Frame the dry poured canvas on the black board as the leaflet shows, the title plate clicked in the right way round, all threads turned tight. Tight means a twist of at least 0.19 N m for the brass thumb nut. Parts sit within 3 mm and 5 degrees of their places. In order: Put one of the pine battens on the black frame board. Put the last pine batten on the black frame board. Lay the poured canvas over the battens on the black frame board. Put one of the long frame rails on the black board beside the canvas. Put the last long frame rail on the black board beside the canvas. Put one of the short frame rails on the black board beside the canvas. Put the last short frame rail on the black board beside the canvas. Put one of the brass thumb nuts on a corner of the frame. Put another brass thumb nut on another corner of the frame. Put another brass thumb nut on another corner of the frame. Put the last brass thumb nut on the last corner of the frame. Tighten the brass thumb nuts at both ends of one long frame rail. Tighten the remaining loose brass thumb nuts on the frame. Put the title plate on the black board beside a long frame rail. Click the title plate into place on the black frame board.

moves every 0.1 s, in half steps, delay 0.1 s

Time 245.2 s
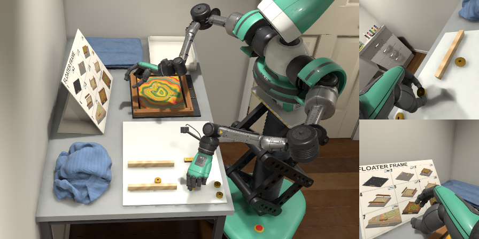C539 R467784663434567465433469568034t515523624i524572625m506572625r490540566l479539560e543741741 L534811543500600500542500591010t515471624i515437625m506456564r490459557l478459552e615739525

L502460583500526498500
L500476595500530498500
L500488599500532500500r500498499e468496517
L501496601502532500500e464496519
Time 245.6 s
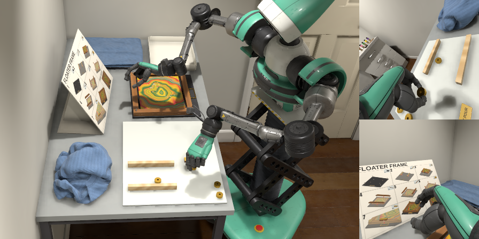C539 R467784663434567465433469568034t515523624i524572625m506572625r490540566l479539560e543741741 L534804559500600500556500583010t515471624i515437625m506455563r490459556l478458551e611735526

L502498599502534500500e465500521
L502500599500534500500e463504524
L500500595500534500500e462504528
L501500593500534500500e464504528
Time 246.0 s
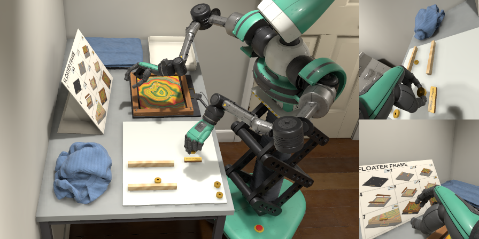C539 R467784663434567465433469568034t515523624i524572625m506572625r490540566l479539560e543741741 L534804583500600500577500563010t515471624i515437625m506455563r490457556l478458551e603735531

L501498593500534500500e464502530
L501500593502534500500e464504532
L501498591502534500500e465502535
L501500591500534500500e463504538
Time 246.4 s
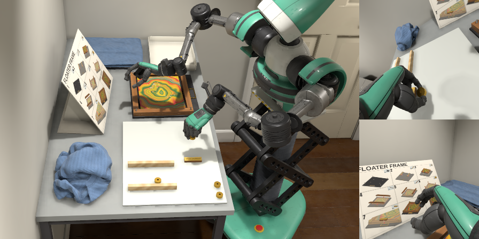C539 R467784663434567465433469568034t515523624i524572625m506572625r490540566l479539560e543741741 L534804603501600500591499541010t515471624i515437625m506455563r490457556l478458551e595736538

L501498593500534502500e464502542
L502500595502534502500e464504544
L502498597502534500500e465502548
L502498597500534500500e465504554
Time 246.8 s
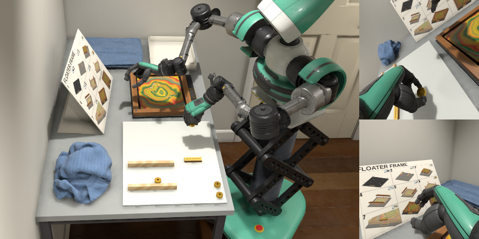C539 R468784663434567465433469568034t515523624i524572625m506572625r490540566l479539560e543741741 L534804624500600500599500517010t515471624i515437625m506455563r490457556l478458551e586737548

L500496599500534500500e468504557
L500500599502532500500e470506559
L502502595502528502500
L502502585502524502500e483526551
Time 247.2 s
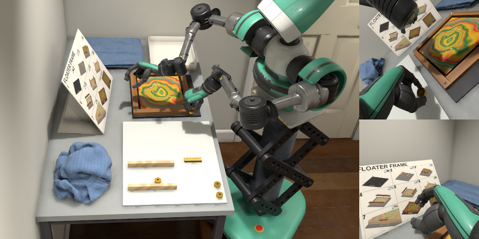C539 R468784663434567465433469568034t515523624i524572625m506572625r490540566l479539560e543741741 L534804645501600499600499492010t515471624i515437625m506455563r490457556l478458551e579737560

L502506568502520500500e494546541
L501514548500514500500e500552530
L502514528e503538520
L499506510500502502500e503518506
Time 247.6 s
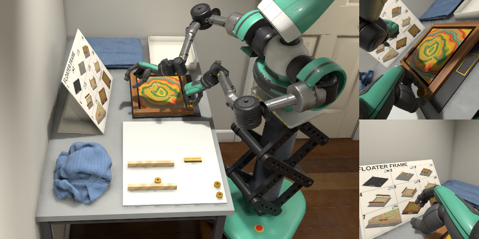C539 R467784663434567465433469568034t515523624i524572625m506572625r490540566l479539560e543741741 L534806658501600499598499479010t515471624i515437625m506455563r490457556l478458551e577746570

hold
hold
L502500500502500500500
hold
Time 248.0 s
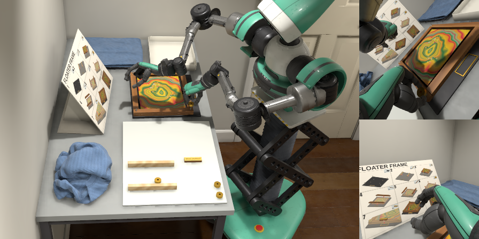C539 R467784663434567465433469568034t515523624i524572625m506572625r490540566l479539560e543741741 L534807660500600500598500478010t515471624i515437625m506455563r490457556l478458551e577748571

hold
hold
L502504498498500500500e502510502
L502508498e504518501
L502510500498500500500e506522501
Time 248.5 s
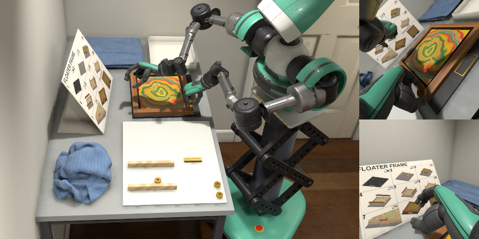C539 R467784663434567465433469568034t515523624i524572625m506572625r490540566l479539560e543741741 L534807660500600500598500478010t515471624i515437625m506455563r490457556l478458551e577749571

L500508500e506522501
L502508500e508522501
L500508498e508522501
L500508500e508520501
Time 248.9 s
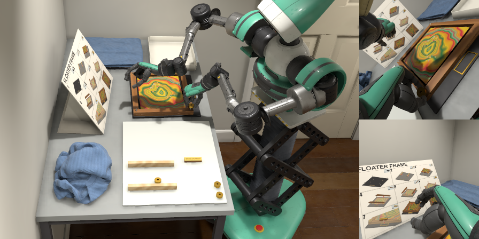C539 R467784663434567465433469568034t515523624i524572625m506572625r490540566l479539560e543741741 L534809659500600499598500478010t515471624i515437625m506455563r490457556l478458551e579754571

L500506500e506518501
L500502500
hold
hold
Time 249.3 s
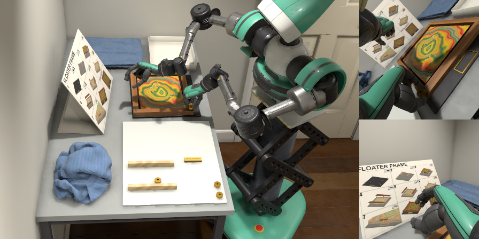C539 R467784663434567465433469568034t515523624i524572625m506572625r490540566l479539560e543741741 L534811659500600499598500478010t515471624i515437625m506455563r490457556l478458551e580757572

hold
Lt500493498i501507498
Lt500499500i500501500e504508501
Lt500501500i500499500
Lt500502500i500499500
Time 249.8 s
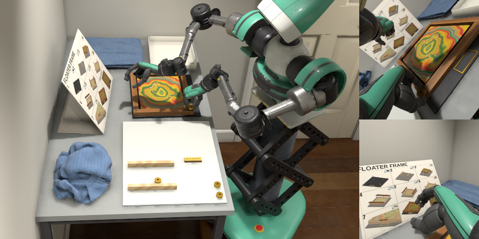C539 R467784663434567465433469568034t515523624i524572625m506572625r490540566l479539560e543741741 L534811659500600499598500478010t514471624i515437625m506455563r490457556l478458551e580758572

Li500498500
Lt500502500i500498500
Lt501507500i500492500m500501503r500502502l500501502
Lt501505500i500493500m500500504r500501504l501502503
Lt501504500m500500506r500503504l501502505
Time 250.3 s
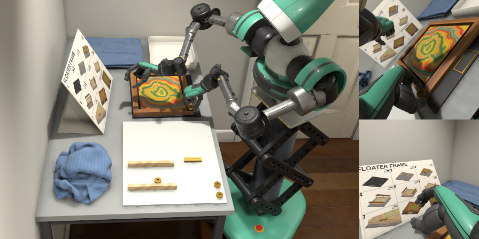C539 R467784663434567465433469568034t515523624i524572625m506572625r490540566l479539560e543741741 L534811659500600499598500478017t514475624i515432626m506456564r490457556l478459552e581758572

Lm500500506r500501506
Lm500500506r500500504e504510499
Lm500501505r500500504l500500502
Lm500500502e508516501
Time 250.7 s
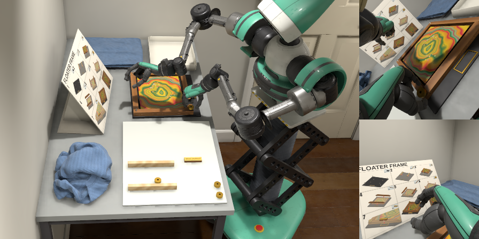C539 R467784663434567465433469568034t515523624i524572625m506572625r490540566l479539560e543741741 L534810659500600499598500478023t515479624i515427626m506456571r490460563l479461556e581759572

L500498500m500500501r500500502l500500502e508520503
Lm500500501e508516501
Lr500500501l500500502
hold
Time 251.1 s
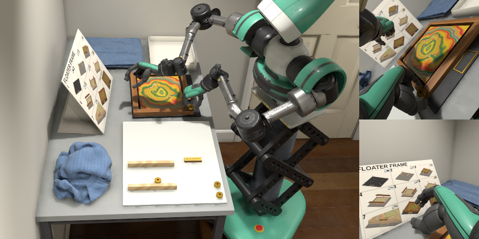C539 R468784663434567465433469568034t515523624i524572625m506572625r490540566l479539560e543741741 L534810659500600499598500478023t515479624i515426626m506456574r490460565l478461559e582762572

hold
Ll501500500
hold
Rt500497501i499503501m500497499
Rt500488502i498514502m499485490
Rt500476501i496525501m499474471
Rt500471499i493527498m500478459
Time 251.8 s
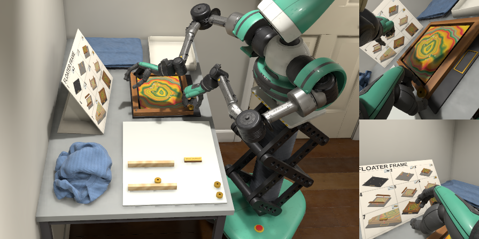C539 R467784663434567465433469568038t515518625i523577627m506566622r490540566l479539560e543741741 L534810659500600499598500478023t515479624i515426626m506457574r490460566l479461560e582762572

Rt500477497i494519496m501489463
Ri496509497m501499481
Rm501499492
Rm500499497
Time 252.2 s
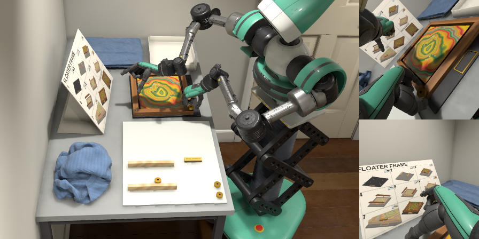C539 R467784663434567465433469568071t515489623i516604624m506544578r490540566l479539560e543741741 L534810659500600499598500478023t515479624i515426626m506457574r490460566l479461560e582762572

L502498498
Rm500500499 L500482486500498500500e507508491
L499462466500492500500
L499460439500484500500
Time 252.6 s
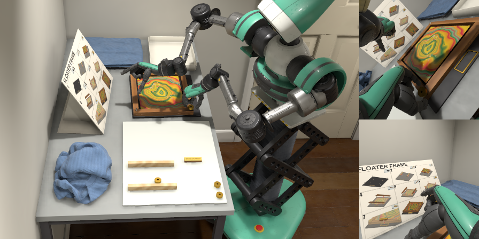C539 R467784663434567465433469568072t515488623i516605624m506543575r490540566l479539560e543741741 L534809658500600499598500479023t515479624i515426626m506457574r490460566l479461560e583763571

L498468415500476500500
L498478401500470500500
L497484397500468500500
L497488399500466500500e530492443
